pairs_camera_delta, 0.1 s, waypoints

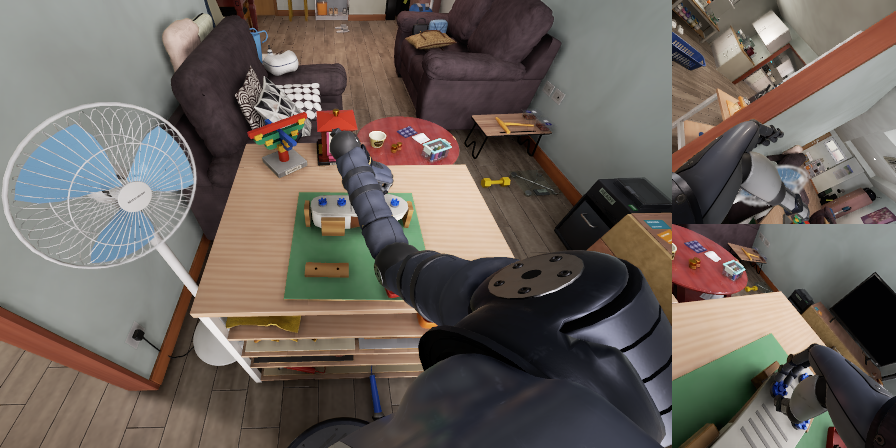R 112 -93 846, 0 66 75, 93 -28 25, 17, tips 11 30 124, 24 61 125, 6 63 125, -10 43 56, -22 41 51. L -581 119 127, 36 -78 51, 93 25 -26, 96, tips 15 12 123, 21 -106 124, 4 -106 125, -13 -107 122, -28 -104 102. Base. Head -37 49. Camera 1467, 0 -66 -75

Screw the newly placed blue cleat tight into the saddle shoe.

R: position x=+1 y=+2 z=+2 rotation rx=+0.0 ry=+2.5 rz=+2.6 grip=-14 thumb thumb_x=+11 thumb_y=+18 thumb_z=-6 index index_x=-2 index_y=-7 index_z=-2 middle middle_x=-1 middle_y=-10 middle_z=-4 ring ring_x=+0 ring_y=-1 ring_z=+1 little little_x=+1 little_y=-1 little_z=+1 | L: position x=+0 y=-1 z=+0 | base forward=+1 left=+0 turn_left=+0.0 | head pan=+0.9 tilt=-0.1
